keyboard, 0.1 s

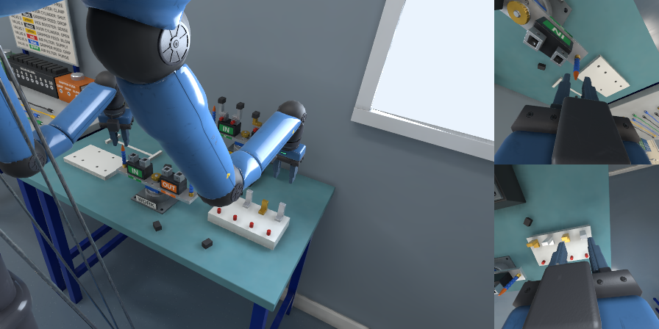R 174 585 853, 8 99 14, 88 -1 -47, 42. L -370 594 991, -1 98 21, -100 0 -5, 25. Base. Camera 779, 5 55 84, 100 -10 0

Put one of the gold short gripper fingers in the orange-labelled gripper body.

R> a15 f7 w7 L> a4 r2 s4 k2 q2
